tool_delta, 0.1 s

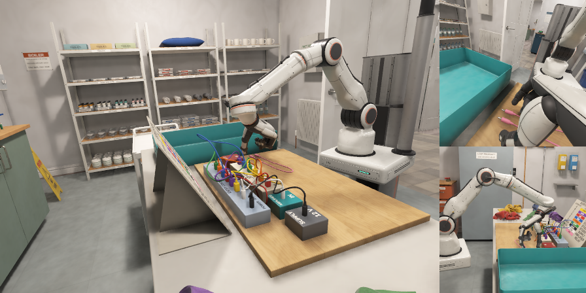R 130 321 1011, -18 90 39, 86 -5 51, 45, tips 21 21 175, 22 112 176, 9 62 105, -14 57 93, -30 56 84. Base. Camera 388, -2 29 96, 100 6 0

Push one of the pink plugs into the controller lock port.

R500507501500501501501t500500500i500500500m501500500r500500500l500500500 B500500500
